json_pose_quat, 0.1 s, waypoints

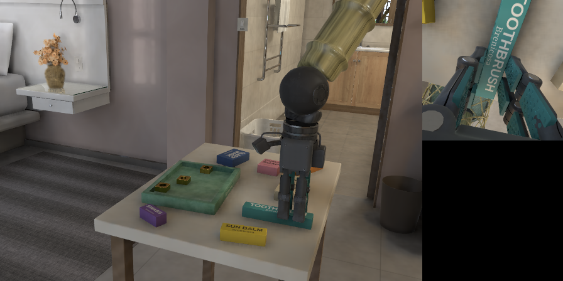R 615 -42 35, 0 0 -100, 9 -100 0, 26. Camera 465 686 394, 39 -87 -30, -91 -42 3
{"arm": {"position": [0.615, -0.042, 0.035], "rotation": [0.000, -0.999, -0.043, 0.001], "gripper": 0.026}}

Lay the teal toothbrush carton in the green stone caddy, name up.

{"arm": {"position": [0.615, -0.042, 0.040], "rotation": [-0.001, -0.999, -0.040, 0.002], "gripper": 0.023}}
